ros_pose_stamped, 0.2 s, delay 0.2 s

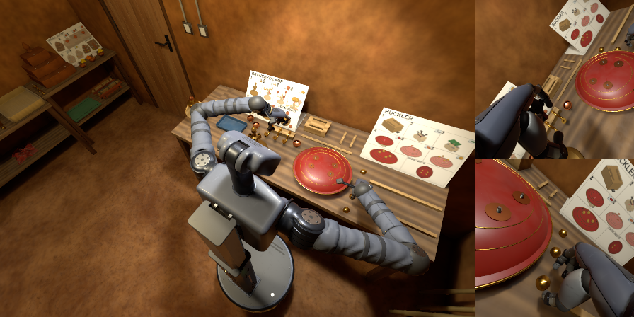R 514 -315 47, -1 0 -100, 100 5 -1, 27, tips 15 18 125, 15 76 125, 6 43 75, -10 40 67, -22 39 59. L 490 130 312, 0 0 -100, -89 45 0, 29, tips 16 -17 107, 17 -77 108, 6 -44 74, -10 -40 66, -21 -39 60. Base. Camera -213 -275 1165, 41 44 -80, 60 -79 -12
right_pose: {position: {x: 0.5140, y: -0.3154, z: 0.0473}, orientation: {x: -0.688, y: -0.726, z: 0.003, w: 0.001}}
right_gripper: {position: 0.0266}
right_thumb: {thumb_x: 0.0148, thumb_y: 0.0179, thumb_z: 0.1246}
right_index: {index_x: 0.0153, index_y: 0.0757, index_z: 0.1253}
right_middle: {middle_x: 0.0063, middle_y: 0.0434, middle_z: 0.0746}
right_ring: {ring_x: -0.0102, ring_y: 0.0399, ring_z: 0.0665}
right_little: {little_x: -0.0218, little_y: 0.0389, little_z: 0.0594}
left_pose: {position: {x: 0.4899, y: 0.1299, z: 0.3125}, orientation: {x: 0.526, y: -0.850, z: 0.001, w: 0.000}}
left_gripper: {position: 0.0288}
left_thumb: {thumb_x: 0.0159, thumb_y: -0.0167, thumb_z: 0.1066}
left_index: {index_x: 0.0166, index_y: -0.0774, index_z: 0.1081}
left_middle: {middle_x: 0.0063, middle_y: -0.0435, middle_z: 0.0743}
left_ring: {ring_x: -0.0096, ring_y: -0.0401, ring_z: 0.0661}
left_little: {little_x: -0.0214, little_y: -0.0387, little_z: 0.0597}
base: {forward: 0.0000, left: 0.0000, turn_left: 0.000}

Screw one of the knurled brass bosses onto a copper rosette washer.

right_pose: {position: {x: 0.5133, y: -0.3160, z: 0.0197}, orientation: {x: -0.688, y: -0.726, z: -0.002, w: -0.001}}
right_thumb: {thumb_x: 0.0146, thumb_y: 0.0177, thumb_z: 0.1246}
right_index: {index_x: 0.0152, index_y: 0.0754, index_z: 0.1257}
right_middle: {middle_x: 0.0063, middle_y: 0.0434, middle_z: 0.0747}
right_ring: {ring_x: -0.0103, ring_y: 0.0400, ring_z: 0.0666}
right_little: {little_x: -0.0215, little_y: 0.0389, little_z: 0.0592}
left_pose: {position: {x: 0.4901, y: 0.1300, z: 0.3124}, orientation: {x: 0.526, y: -0.850, z: 0.001, w: 0.000}}
left_thumb: {thumb_x: 0.0159, thumb_y: -0.0158, thumb_z: 0.1070}
left_index: {index_x: 0.0166, index_y: -0.0774, index_z: 0.1080}
left_middle: {middle_x: 0.0063, middle_y: -0.0435, middle_z: 0.0744}
left_ring: {ring_x: -0.0096, ring_y: -0.0402, ring_z: 0.0662}
left_little: {little_x: -0.0213, little_y: -0.0387, little_z: 0.0598}
